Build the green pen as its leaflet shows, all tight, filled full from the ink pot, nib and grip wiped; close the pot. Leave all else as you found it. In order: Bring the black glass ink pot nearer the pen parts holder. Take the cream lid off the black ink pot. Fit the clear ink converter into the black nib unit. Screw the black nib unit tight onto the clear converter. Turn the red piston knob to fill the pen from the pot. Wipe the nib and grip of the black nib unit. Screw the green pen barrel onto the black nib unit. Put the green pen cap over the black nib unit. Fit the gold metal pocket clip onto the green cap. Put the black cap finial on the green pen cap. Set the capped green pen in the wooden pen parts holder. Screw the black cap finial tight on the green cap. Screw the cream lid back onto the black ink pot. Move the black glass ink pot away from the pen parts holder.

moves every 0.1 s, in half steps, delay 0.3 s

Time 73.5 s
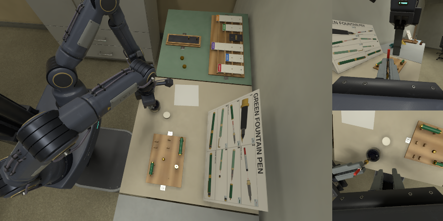C566 R471680341499600500525500403022e427595280 L472681356538500408408500462005e434604409

hold
R499498498
R499498496
L497498495
hold
L499498498
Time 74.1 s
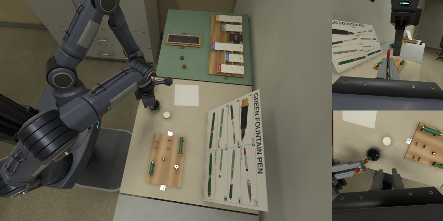C566 R471680341499600500526500403022e428595281 L472681356538500408408500462005e435604409

hold
hold
L497508497
L497518497
L499528498
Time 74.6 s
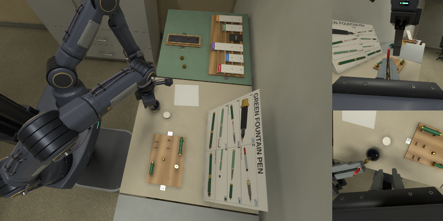C566 R471680341499600500526500403022e428595281 L472681356538500408408500462005e435604409

R498498500 L499534498502500500500
R497498512 L499540498
R498500528 L498538500
R499502547 L498536500
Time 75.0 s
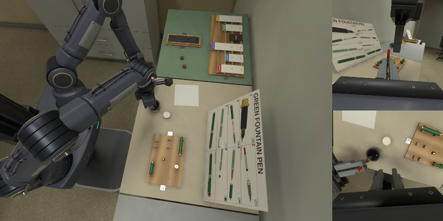C566 R471680341499600500526500403022e428595281 L472685356538500408408500462005e438609410

R499504557 L499530498
R499516557500500498500 L499524498
R499530547 L496518499
R500544527
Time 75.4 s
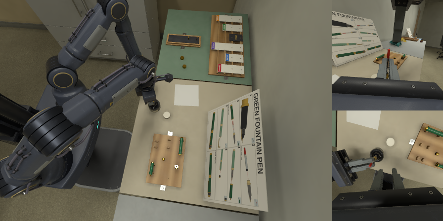C566 R471680348499600500526500403022e429599288 L472694356538500408408500462005e441616412

R498546510
R498540501 L499498498
R498528500
R499514498
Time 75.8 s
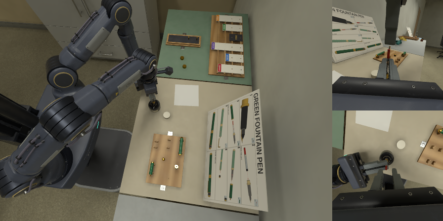C566 R471686356500600500526500403022e430603294 L472697356538500408408500462005e442619412

R497502497
hold
R498498500500500500485
hold
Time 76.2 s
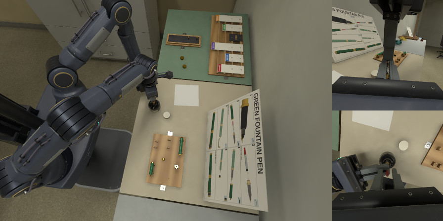C566 R471693357500600500526500403022e432606295 L472697356538500408408500462005e442618412

hold
hold
hold
hold
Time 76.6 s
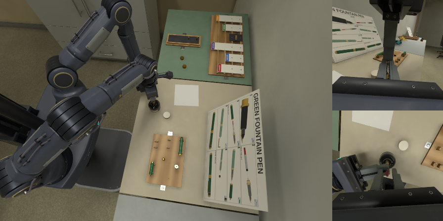C566 R471693357500600500526500403022e432606295 L472697356538500408408500462005e442618412

hold
hold
R497498497500544500500
R497498497500588500500
R497498497500608500500
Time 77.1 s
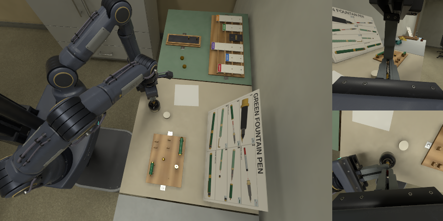C566 R471693357500600500526500403005e432606295 L472697356538500408408500462005e442618412

R499498498500610500500
R499498498500610500500
R499498498498608500500
R497498495498608500500
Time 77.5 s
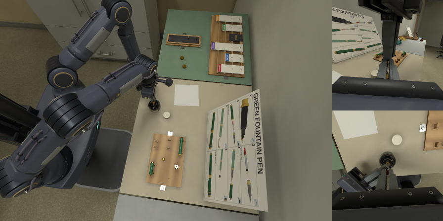C566 R471693357500600500476500403005e429604297 L472697356538500408408500462005e442618412

R497498495498608500500e475492527
R497498495500608500500
R497500497500608500500
R497500497500608500500
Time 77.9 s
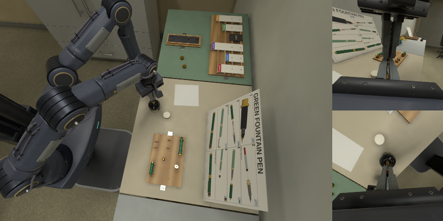C566 R471693357500600500410500457005e424602302 L472697356538500407407500462005e443618412

R497500497498610501500
R495498497500610502500
R495498497500608500500
R497498497500610500500
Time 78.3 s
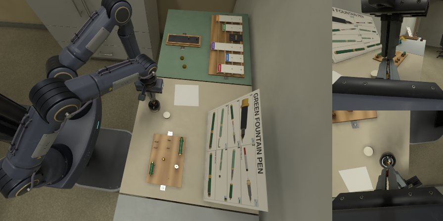C566 R471693357500600501403500524005e421601306 L472697356538500407407500462005e443618412

R497500497500608502500e476506531
R497500497500608502500
R495498497498606500500
R495498497498608500500
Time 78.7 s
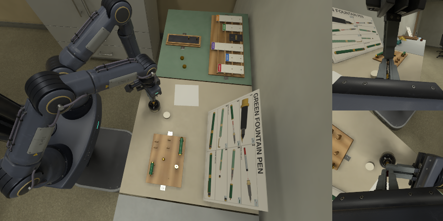C566 R471693357500600501459500591005e415601313 L472697356538500407407500462005e442618412

R495500497500608500500
R497500497500608500500
R497500497500610502500
R496498499500610502500
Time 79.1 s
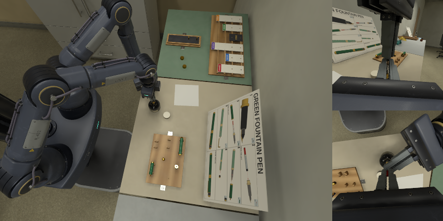C566 R471693357500600500526500597005e411602317 L472697356538500407407500462005e443619412

R496498499500610500500
R496498499500606500500
R497500497500608500500e480520526
R497498497500608500500
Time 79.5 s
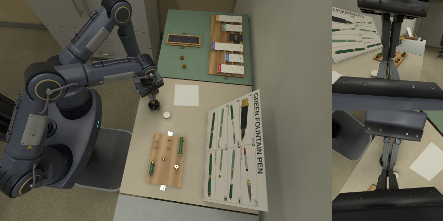C566 R471693357500600500591500541005e407604322 L472697356538500408408500462005e443619412

R497498497498608500500
R497498497498608500500
R497500497500604500500
R499498498500566500500
